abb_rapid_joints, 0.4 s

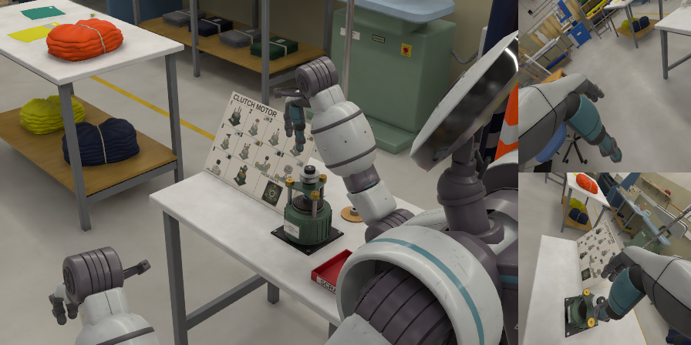R joints 71 12 -1 102 -9 -116 23, 799 -337 1107, 0 0 -100, 82 -57 0, 69, tips 22 12 154, 33 99 155, 9 103 155. L joints 40 39 11 120 41 -99 11, 635 435 1002, 0 0 -100, -100 0 0, 119, tips 21 13 152, 30 -130 154, 6 -130 154. Torso joints 469. Base. Camera -319 856 1924, 63 -60 -49, -69 -73 0
T_ROB_R: MoveAbsJ [70.5,11.5,-0.9,101.9,-9.5,-115.5,22.9], vmax, fine, tool0;
T_ROB_R: g_MoveTo 68.8;
T_ROB_R: Set_thumb [21.6,12.0,153.5];
T_ROB_R: Set_index [33.5,99.3,154.6];
T_ROB_R: Set_middle [8.5,103.1,154.5];
T_ROB_L: MoveAbsJ [39.5,39.0,11.3,120.5,40.9,-98.8,11.0], vmax, fine, tool0;
T_ROB_L: g_MoveTo 119.0;
T_ROB_L: Set_thumb [21.4,13.5,151.9];
T_ROB_L: Set_index [29.9,-129.6,153.6];
T_ROB_L: Set_middle [5.8,-130.1,154.5];
Set_torso [469.0];
Set_base [0.0,0.0,0.0];

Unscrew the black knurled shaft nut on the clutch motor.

T_ROB_R: MoveAbsJ [71.6,5.5,5.3,98.7,-29.6,-115.9,26.3], vmax, fine, tool0;
T_ROB_R: g_MoveTo 45.5;
T_ROB_R: Set_thumb [21.6,25.9,153.5];
T_ROB_R: Set_index [33.5,89.5,154.7];
T_ROB_R: Set_middle [9.3,91.0,154.5];
T_ROB_L: MoveAbsJ [39.6,39.1,11.3,120.5,40.9,-98.9,11.1], vmax, fine, tool0;
Set_torso [468.1];
Set_base [0.0,-0.1,0.0];
